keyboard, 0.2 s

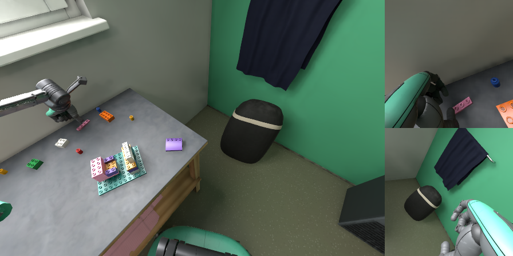R 351 152 136, 0 100 1, 21 -1 98, 28, tips 16 17 107, 16 76 108, 7 43 74, -10 40 66, -22 40 59. L -525 467 423, 0 100 0, 91 0 -42, 13, tips 17 -27 106, 18 -67 108, 6 -43 74, -10 -41 66, -21 -39 60. Base. Head 12 40. Camera 507, -4 79 61, 100 5 0

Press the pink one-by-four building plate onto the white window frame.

L> f1
